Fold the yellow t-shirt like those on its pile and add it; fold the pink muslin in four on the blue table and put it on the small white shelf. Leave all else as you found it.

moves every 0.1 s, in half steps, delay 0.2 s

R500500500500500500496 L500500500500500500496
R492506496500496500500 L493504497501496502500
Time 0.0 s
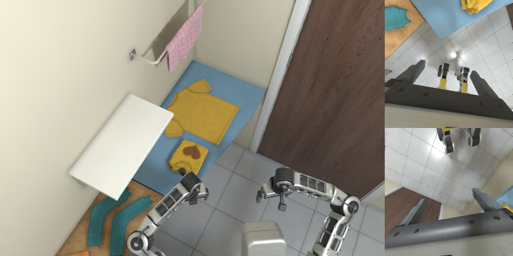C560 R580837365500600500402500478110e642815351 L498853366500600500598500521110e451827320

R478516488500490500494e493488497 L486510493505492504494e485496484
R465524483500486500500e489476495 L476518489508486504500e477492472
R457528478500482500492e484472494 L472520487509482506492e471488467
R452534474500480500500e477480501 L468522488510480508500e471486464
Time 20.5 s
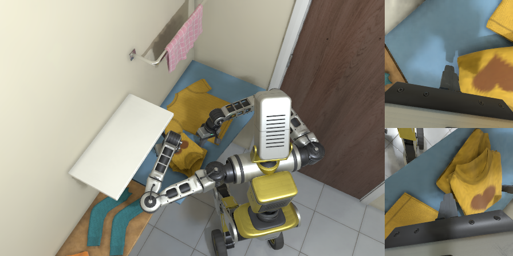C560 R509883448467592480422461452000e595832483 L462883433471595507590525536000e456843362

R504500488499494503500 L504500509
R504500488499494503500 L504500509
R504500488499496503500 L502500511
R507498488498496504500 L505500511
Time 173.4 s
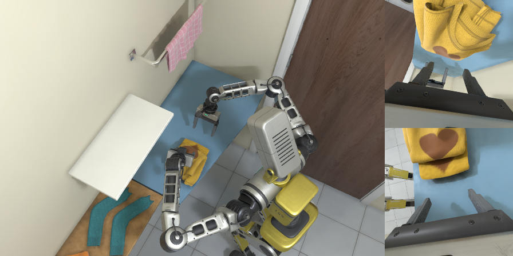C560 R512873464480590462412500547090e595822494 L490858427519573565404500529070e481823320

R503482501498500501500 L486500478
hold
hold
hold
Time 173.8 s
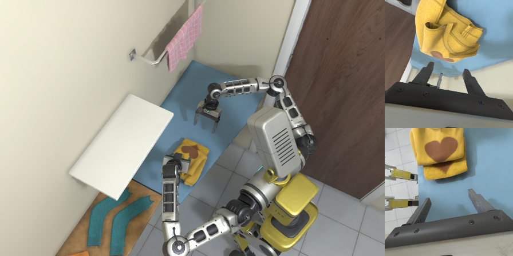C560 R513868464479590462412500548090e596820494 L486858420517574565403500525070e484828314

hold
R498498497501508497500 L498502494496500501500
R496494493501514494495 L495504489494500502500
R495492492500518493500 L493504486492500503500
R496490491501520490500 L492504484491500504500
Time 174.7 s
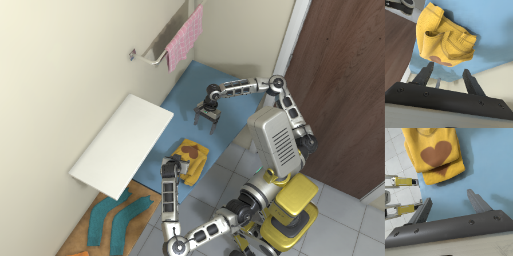C560 R512866462479592466422506562085e595817492 L485859417515579559403500525070e484828314

R492492484501530487500 L489508476485500503500
R492492484501532487495e485472477 L490508478486500504500
R491492482500534486500 L490506478486500504500
R491494479500534486496 L490506478488500503500
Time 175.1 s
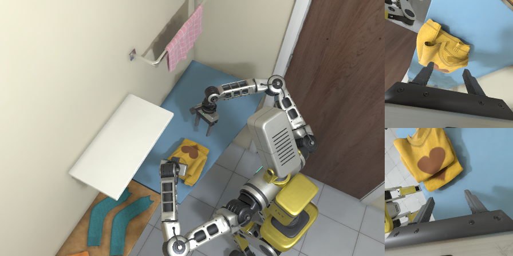C560 R510864459481594470437512577073e592812488 L482861412513586550403500525070e484827314

R491498479502534484500 L490506481488500503500
R491498479502534484495 L491506482488500503500
R489498479503536486500 L493506486489500502500
R489500479503536486500 L495504489492500503500
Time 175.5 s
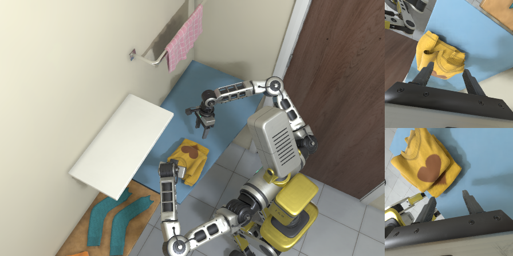C560 R509863455485596475460517590064e588807483 L480862407511590542403500525070e484826314

R487500477504536488500 L497502492496500501500
R487504477503536491494
R487504477504534492500
R489506479506534491500
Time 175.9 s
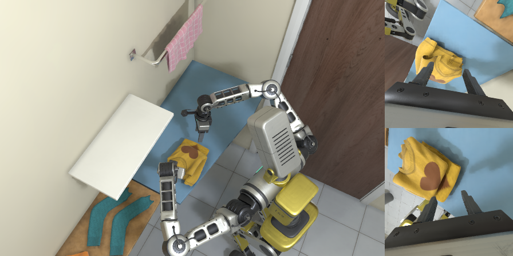C560 R506863450489598481487518598059e582804476 L479863404509593536403500525070e484826314

R489508479506532491500
R489508479504530492495
R489508479503528493500
R490510481503526493500e480494465
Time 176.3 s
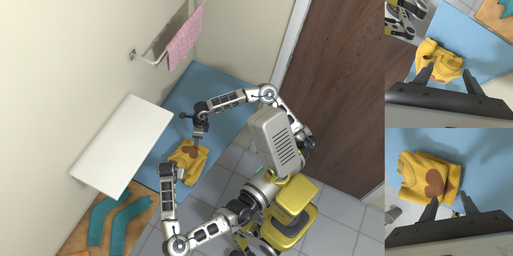C560 R504864445491599487513514598053e578802469 L479863404510593536403500525070e484826314

R491510482503524493500e482496466
R491508482504522495496e481500472
R493508486504520495500
R494508487504518495500
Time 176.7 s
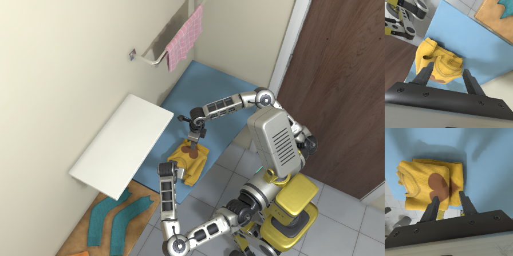C560 R502866442494599491531511594048e574801462 L479863404510593536403500525070e484826314

hold
hold
R500500500
hold
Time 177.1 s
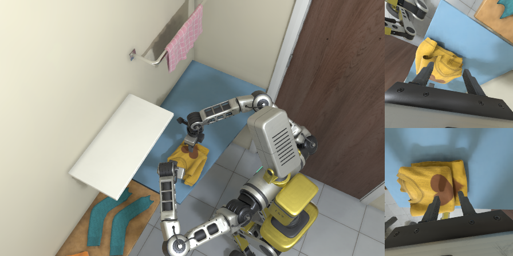C560 R500867438497600494545507589044e571802458 L479863404510593536403500525070e484826314

R500502500500500500514
R502510511505500497500 L498500497
R503518519508500495500 L497502495
R502522513507500496500 L496502493
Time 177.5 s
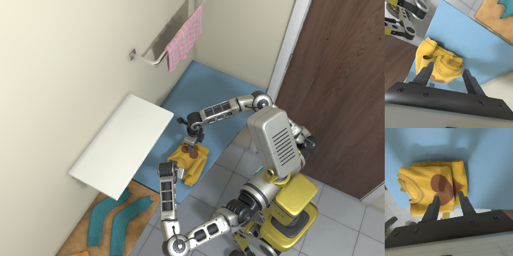C560 R500867438497600494544507589056e571802458 L479863404510593536403500525070e484826314

R501522504 L496502491
R500522500 L495500489
R500522500 L492500488
R500518500 L492502488
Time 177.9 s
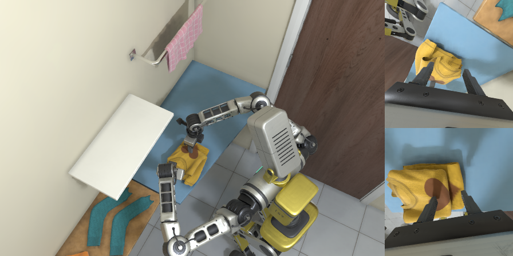C560 R500872441499600498545502589058e570803458 L478863403510593536403500525070e484827313

R500514500 L494502487
R500508500 L494502487
R500504500 L492502488
R498502494 L492502488
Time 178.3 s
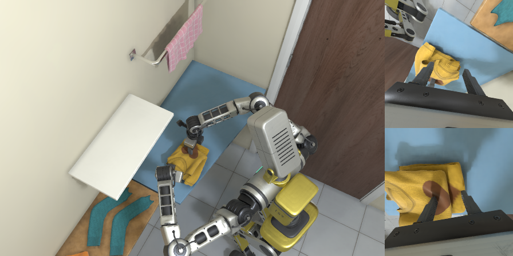C560 R500875441499600498545502589058e569804459 L477864401510593536403500525070e485829311

R496500491 L494502487
R496500486e494508502 L494502487
R496500486e493512504 L493502490
R494502487 L496502493
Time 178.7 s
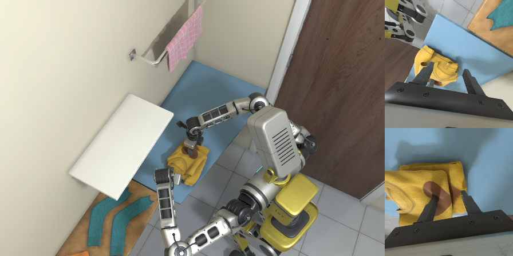C560 R500876440499600498545502589058e569805458 L475864398510593536403500525070e485832310

R494500487 L496502493
R496500491
hold
hold
